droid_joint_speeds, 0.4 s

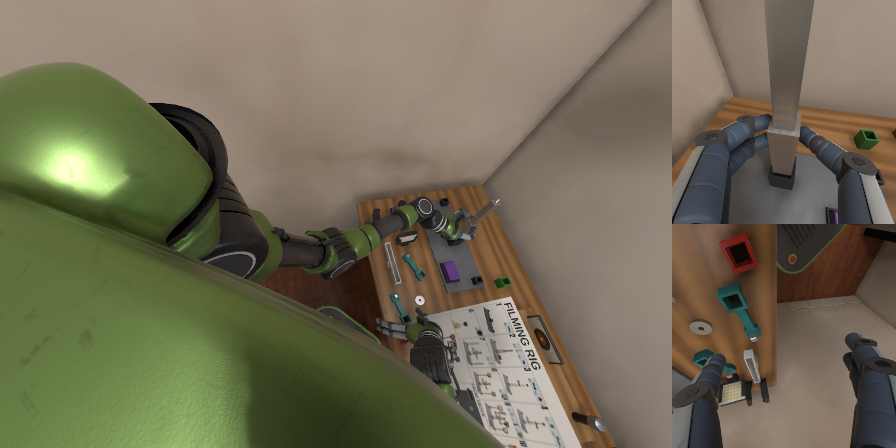R joints -36 -43 126 -26 -53 -83, 257 -86 134, 15 51 -85, -78 58 21, 126, tips 0 -75 146, 12 74 147, -12 74 147. L joints -21 20 58 73 -56 13, 667 -127 177, 74 -52 -41, -60 -80 -6, 24, tips 0 22 145, 12 -19 146, -12 -19 146. Torso joints 757. Base. Camera 83 35 962, 35 26 -90, 58 -81 0

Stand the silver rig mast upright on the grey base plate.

[0.00, 0.00, 0.00, 0.00, 0.00, 0.00, 0.00, 0.000, 0.000, 0.000, 0.000, 0.000, 0.000, 0.000, 0.000, 0.000, 0.00, 0.03, -0.13, 0.06, 0.03, -0.11, 0.92, 0.000, 0.000, 0.000, 0.000, 0.000, 0.000, 0.000, 0.000, 0.000, 0.000, 0.000, 0.000, 0.000]
